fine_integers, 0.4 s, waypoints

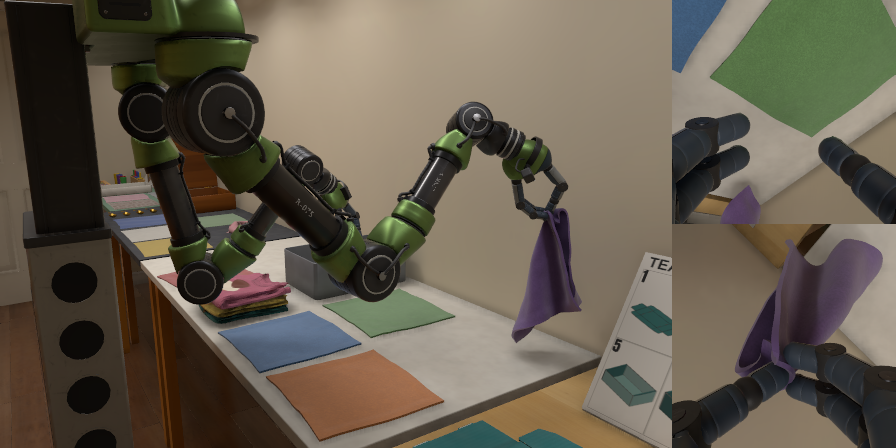R 733 -263 322, 45 -10 -89, -65 65 -40, 0, tips 0 -6 140, 12 8 144, -12 8 144. L 516 127 212, 34 -18 -92, 78 60 17, 44, tips 0 31 145, 12 -30 147, -12 -29 147. Base. Camera -153 -1022 538, 47 86 -21, 88 -48 -3
73320,-26348,32156,-11105,24945,-3907,0,0,-574,14026,1151,816,14373,-1152,753,14423,51596,12680,21247,12535,24447,-13,4372,0,3112,14542,1151,-2996,14678,-1151,-2942,14671,0,0,0

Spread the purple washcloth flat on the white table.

71170,-24029,29656,-11333,25435,-4429,0,0,1398,12917,1151,-946,13469,-1152,-1166,13425,51637,12743,21336,12533,24444,-19,4304,0,3066,14543,1152,-3017,14677,-1151,-2937,14670,-27,-11,-1
